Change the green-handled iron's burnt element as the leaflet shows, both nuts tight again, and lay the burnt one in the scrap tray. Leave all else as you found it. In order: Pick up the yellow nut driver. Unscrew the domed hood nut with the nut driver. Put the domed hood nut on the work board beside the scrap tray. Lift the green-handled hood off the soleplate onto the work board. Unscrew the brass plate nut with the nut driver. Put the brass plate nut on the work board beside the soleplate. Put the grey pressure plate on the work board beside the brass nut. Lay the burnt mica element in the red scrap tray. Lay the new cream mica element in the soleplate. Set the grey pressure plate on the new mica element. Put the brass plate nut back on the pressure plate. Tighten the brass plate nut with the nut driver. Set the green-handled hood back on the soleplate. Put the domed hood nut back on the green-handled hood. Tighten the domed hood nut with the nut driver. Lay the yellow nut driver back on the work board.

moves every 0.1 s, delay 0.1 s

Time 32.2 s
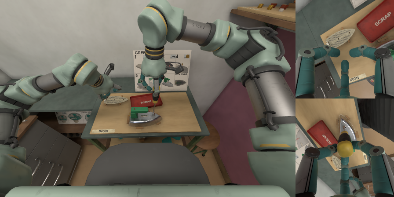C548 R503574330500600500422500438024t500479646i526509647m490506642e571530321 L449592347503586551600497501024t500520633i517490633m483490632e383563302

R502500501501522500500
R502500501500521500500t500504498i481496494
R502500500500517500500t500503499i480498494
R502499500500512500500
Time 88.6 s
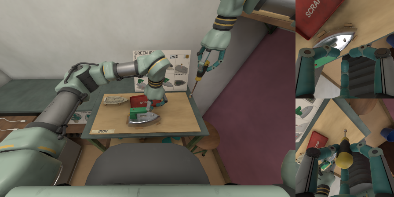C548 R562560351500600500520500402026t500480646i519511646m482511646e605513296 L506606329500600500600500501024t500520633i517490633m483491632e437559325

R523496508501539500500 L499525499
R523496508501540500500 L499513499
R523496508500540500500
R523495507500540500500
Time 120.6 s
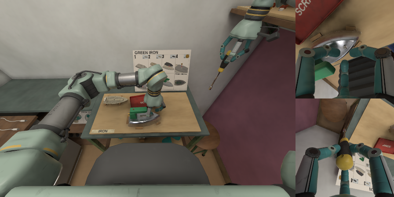C548 R594556363499600499400500510025t500481645i517510645m481511646e608516296 L505616330500600500600500507024t500520633i517490633m483490633e435565324

hold
Rt499524486 L498507498
L498514498
L498519499
Rt499524486 L498518500
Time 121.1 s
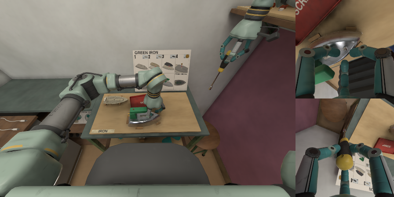C548 R594556363499600500400499510025t500480645i517510645m481511646e607516296 L505620329500600500600500507024t500520633i517490633m483490633e435567324

Rt499525486 L499516499
Rt499525486 L499514498
Rt499525486 L499508499501500500500
Rt499524486
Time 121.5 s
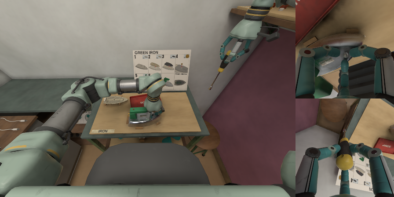C548 R594556363499600499400499510025t500481645i517510645m481511646e608516296 L505626329500600500600500507024t500520633i517490633m483490633e435571323

Rt499524486m530479477
Rt499524486i475487484 Lt500495500i496502500m504502500
Rt499524486m531478476 Li495502500m505503500
Rt499525486m531478475 Lt500495500i495502500
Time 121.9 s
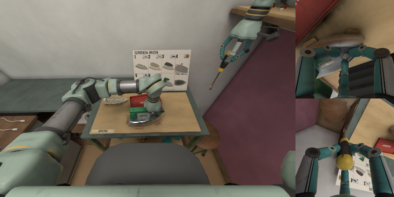C548 R594556363499600499400499510025t500480645i517510645m481511646e608516296 L505627330500600500600500507020t500517633i516491633m485491633e435571323

Rt499525486 Lt500496500i495503500m505503500
Rt499525486m531479476 Lt500496500i495503500m505503500
Rt499525486m530479477 Lt500501500i495503500m505503500
Rt499525486 Li495503499m501500499
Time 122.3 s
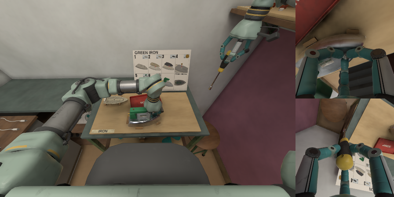C548 R594556363499600499400499510025t500481645i517510645m481511646e607516296 L505627330500600500600500507008t500513633i510494633m490494633e435571323

Rt499524486i475487485m531479476 Lt500498499i499501499m502501499
Rt499524486 Lt500495498i497502497m504502497
Rt499524486 Li498501497
Rt499524486 Lm504503497
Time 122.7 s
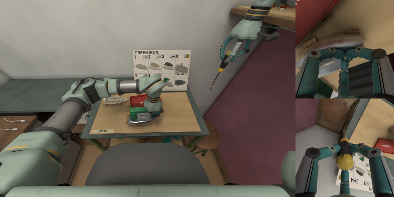C548 R594556363499600499400500510025t500481645i517510645m481512646e608516296 L505627330500600500600500507007t500513633i509495633m491494633e435571323

Rt499524486m531478476
Rt499524486
Rt499524486 Li497502498
Rt499524486m530478476
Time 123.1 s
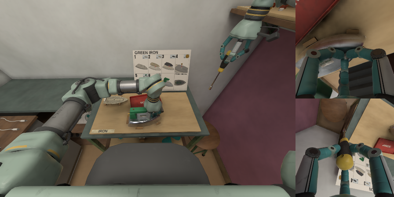C548 R594556363499600499400499510025t500480645i517510645m481512646e607516296 L505627330500600500600500507007t500513633i509495632m491495633e435571323

Rt499524486
Rt499524486 L499498499
Rt499524486 L499493499
Rt499524486 L499487499
Rt499524486m531478475 L502480501
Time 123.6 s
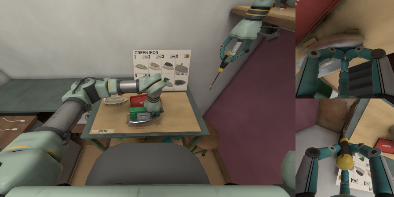C548 R594556363499600499400499510025t500480645i517510645m481511646e607516296 L505626330500600500600500507007t500513633i509495632m491495633e435571323

Rt499524486 L507477505
Rt499524486m530478476 L520482516499501500500e523490503
Rt499524486 L533491527499502500500
Rt499525486 L541497534
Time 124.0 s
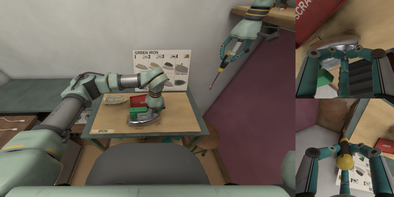C548 R594556363500600500400500510025t500480645i517510645m481511646e608517296 L508619332500600500600500506007t500513633i509495632m491495633e438566324

Rt499525486 L543499537501502500500
Rt499524486i475488485 L543502536501502499500m504504497
Rt499524486 L540506534501503499500i496502498
Rt499524486 L529519524t500496498
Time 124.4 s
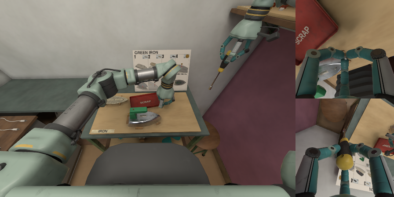C548 R594556363499600499400499510025t500480645i517510645m481511646e607516296 L524619345499600499600501504006t500513633i509495632m491495633e457563323

Rt499524486 L517531515
Rt498524486 L506536506
Rt498525486 L501532501
Rt498525486 L498525499t500497498i497502498
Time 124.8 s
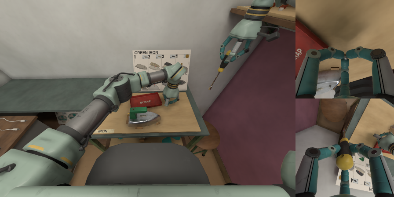C548 R593556363499600500400499510025t500480645i517510645m481511646e607516296 L532629353500600499600500502006t500512633i509495633m491495633e469567320

Rt498524486 L499518498t500498498m503503497
Rt498524486 L499509498m503503498
Rt498524486 L499503498
Rt498524486 Lm503502498
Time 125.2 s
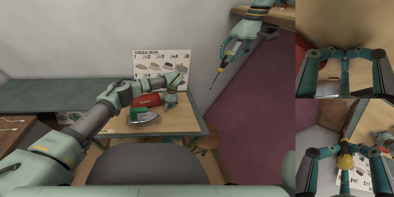C548 R593556363499600499400500510025t500480645i517510645m481511646e607516296 L532637353500600499600500502006t500513633i509495633m491495633e470572319

Rt498524486
Rt498525486
Rt498525486 Lt500498499i498501499m502502498
Rt498524486 Lt500499500i499500500m501501500
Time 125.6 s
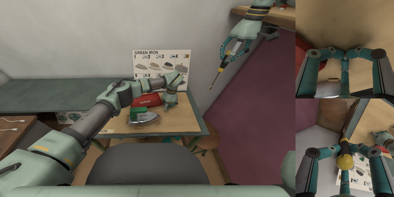C548 R593556363499600499400499510025t500481645i517510645m481511646e607516296 L532637353500600500600500502007t500513632i509495633m491495633e470572319

Rt498524486 Lt500501500i501500500m499500500
Rt498524486i476488486 Lt500502500i502499500m498499500
Rt498524486 Lt500504500i503498500m497498500
Rt498524486 Lt500504500i504498500m496498500
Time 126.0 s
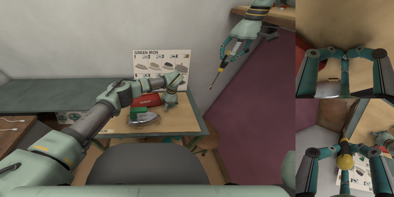C548 R593556363499600499400499510025t500480645i517510645m481511646e607516296 L532637353500600500600500502010t500515633i510495633m489494633e470572319

Rt498524486 Li505497500m495497500
Rt498524486 Lt500501500m497498500
Rt498524486
Rt498524486
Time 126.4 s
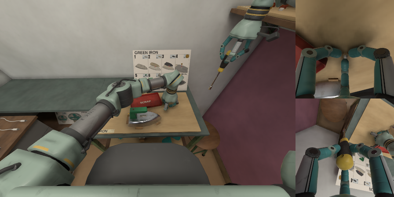C548 R593556363499600499400500510025t500480645i517510645m481511646e607516296 L532637353500600500600500502019t500518633i515492633m485492633e470572319

Rt498524486 L499497498
Rt498524486 L499486499
Rt498524486 L499472499e501487502
Rt498524486 L499455499e500476504
Rt498524486 L498444497e499468505
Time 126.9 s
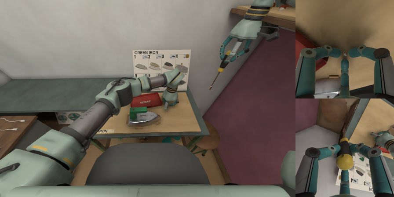C548 R593556363499600499400499510025t500480645i517510645m481511646e607516296 L532633353500600500600500502019t500518633i515491633m485492633e469569319

Rt498524486 L496436497500497500500e497461505
Rt498524486 L491437493500492500500t500503500i503498500m497498500e494462506
Rt498524486 L478449486500479500500t500512500i510494500m489493500e475474507
Rt498524486 L465464477500466500500t500516504i516490506m484490506e461488509
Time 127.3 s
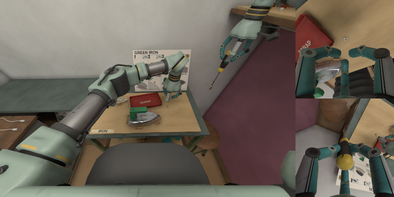C548 R593556363499600499400499510025t500480645i517510645m481511646e607516296 L531611352500600500600500506021t500518633i516491633m484491633e467556322

Rt498524486 L454481472499456500500t500515506e451505508
Rt498524486 L450492469499452500500t500508504
Rt498524486 L449497469499451500500e449514502
Rt498524486 L450499469499450500500t500501500e449510499
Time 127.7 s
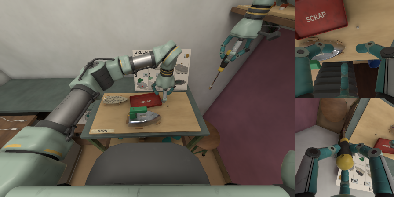C548 R593555363499600499400500510025t500480645i517510645m481511646e607516296 L517601343501600500585499553055t500536638i531482638m469482638e449555325

Rt498524486 L451499468499450500500i501500500m499500500e452507497
Rt498524486m530478475 L452500468499451500500e454505495
Rt498524486 L455500471499455501500e457508493
Rt498524486m530478476 L460499476499461501500e464503493
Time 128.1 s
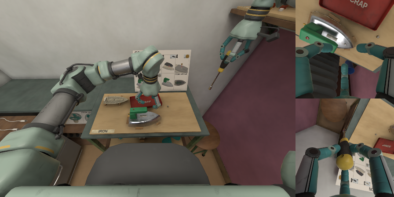C548 R594556363499600499400499510025t500480645i517510645m481511646e608516296 L499602332501600501538499593058t500536638i532481639m468482639e430558324

Rt498525486 L470499481499471500500e472504493
Rt498525486 L479501486499480500500e483504495
Rt498525486 L489499492499489500500
Rt498525486
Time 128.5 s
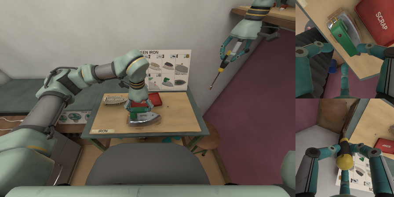C548 R594556363499600499400500510025t500481645i517510645m481511646e608516296 L487602325501600501497499600058t500537638i532481639m468482639e419560322

Rt498525486
Rt498524486i476489486
Rt498524486
Rt498524486 L499500498
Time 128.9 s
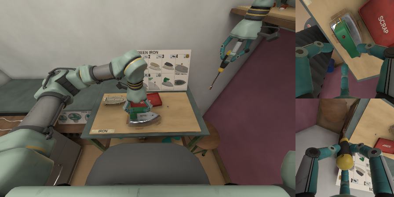C548 R594556363499600499400499510025t500480645i517510645m481511646e608516296 L486602325500600500493500600058t500537638i532481639m468482639e418560321

Rt498525486 L499507498
Rt498525486 L500515498500500501500
Rt498525486 L500522499
Rt498525486 L500523499
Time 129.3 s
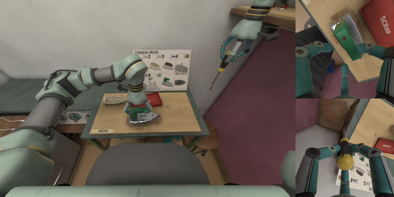C548 R594556363499600500400500510025t500481645i517510645m481511646e608516296 L486606325499600500493500600058t500537638i532481639m468482639e418562321

Rt498524486 L499521499
Rt498524486 L499517499
Rt498524486 L499510499
Rt498525486
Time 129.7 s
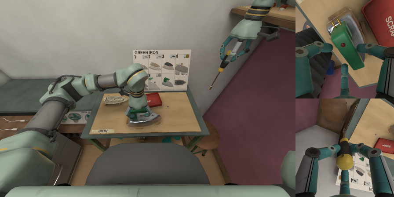C548 R594556363499600499400500510025t500480645i517510645m481511646e608516296 L486613325499600500493500600058t500537638i532481639m468482639e418567321

Rt498525486
Rt498525486 Lt500498499i496502495m503502495
Rt498525486 Lt500488495i490506494m510506494
Rt498524486 Lt500488495i490506495m510506495
Rt498524486 Lt500499500i491505498m509505498
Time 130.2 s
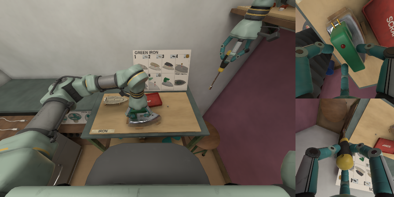C548 R594556363499600499400499510025t500481645i517510645m481511646e608516296 L486614325499600500493500600050t500534637i528484635m472484635e418568320

Rt498524486 Lt500507503
Rt498525486 Li495504499m505503499
Rt498525486 L499499498t500497498i495503497m505503497
Rt498525486 Lt500483490i485509489m516509489
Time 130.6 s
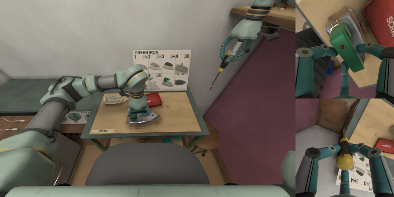C548 R594556363499600499400499510025t500481645i517510645m481511646e608516296 L486614325499600500493500600038t500536638i519488633m481489633e418568320

Rt498525486 Lt500476484i477514481m523513481
Rt498524486 Lt500477485i479513482m522514481
Rt498524486i477489487 Lt500477485i485514487m515515486
Rt498524486 Li489515489m512515488
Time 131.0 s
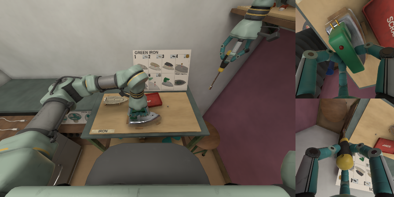C548 R594556363499600499400499510025t500481645i517510645m481511646e608516296 L486614325499600500493500600020t500531634i507490626m493490627e418569320

Rt498525486 Lm512516487
Rt498525486
Rt498525486
Rt498524486
Rt498524486 L499498499t500477484i490516488m511517486
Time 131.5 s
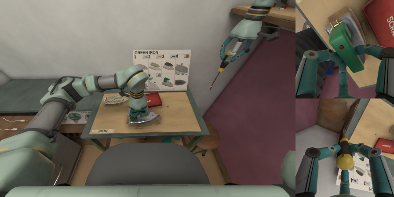C548 R594556363499600499400499510025t500481645i517510645m481512646e608516296 L486614325499600500493500600020t500531634i507490627m494491628e418569320

Rt498524486 L499495499501499499500
Rt498524486 L499490499
Rt498525486 L499485499
Rt498525486 L499481499
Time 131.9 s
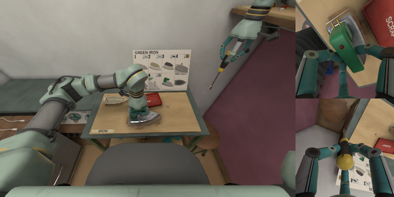C548 R594556363499600499400500510025t500480645i517510645m481511646e608516296 L486613325500600500492500600020t500531634i507491628m494491628e418568320

Rt498525486m530477476 L499477498t500477485i486513485m514514484
Rt498524486 L499476498
Rt498524486 L499477499
Rt498524486m529478476 L499481499
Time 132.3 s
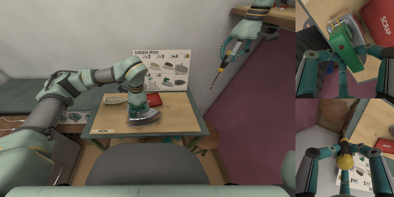C548 R594556363499600499400499510025t500480645i517510645m481511646e608516296 L486605324500600500492500600020t500531634i507491628m494491628e418563321

Rt498524486 L499487499
Rt498525486
Rt498525486m530477476
Rt498525486
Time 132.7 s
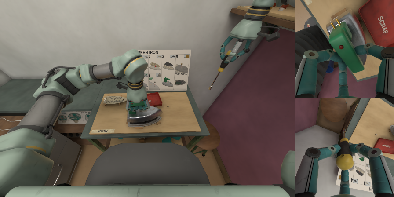C548 R594556363499600499400499510025t500481645i517510645m481511646e608516296 L486601325500600500492500600020t500531634i507491628m494491628e418559322

Rt498525486
Rt498524486 L501498498
Rt498524486 L507495499500501500500
Rt498524486m529478476 L517492499
Rt498524486 L533492500500502501500
Rt498525486 L547495501499502501500
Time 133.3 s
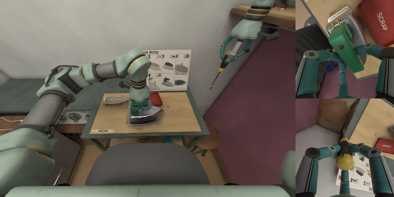C548 R594556363500600499400500510025t500480645i517510645m481511646e608516296 L491600325500600500493500600020t500531634i507491628m494491628e421559322

Rt498525486m530477476 L556497501499502500500e557501507
Rt498525486 L559498501499502500500e559501504
Rt498525486 L560498501
Rt498524486 L559499501499502500500
